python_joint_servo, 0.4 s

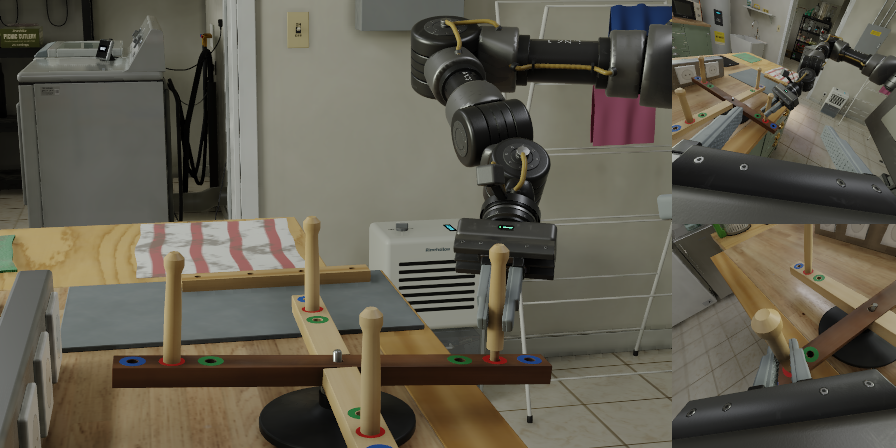R joints 94 35 -112 124 -18 -29 -79, 519 -32 1027, 45 68 -58, 84 -55 0, 15. L joints 37 56 -5 135 -58 20 -88, 423 188 1199, 23 -94 -24, -97 -25 4, 110. Torso joints 770. Camera 1012 909 1389, -30 -92 -24, -95 31 0
right.servo_j([1.643, 0.618, -1.951, 2.166, -0.313, -0.510, -1.373])
right.gripper.move(0.015)
left.servo_j([0.646, 0.978, -0.085, 2.357, -1.012, 0.349, -1.541])
left.gripper.move(0.110)
torso.move(0.770)

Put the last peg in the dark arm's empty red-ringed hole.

right.servo_j([1.633, 0.619, -1.952, 2.164, -0.305, -0.515, -1.385])
right.gripper.move(0.000)
left.servo_j([0.646, 0.979, -0.084, 2.358, -1.011, 0.350, -1.540])
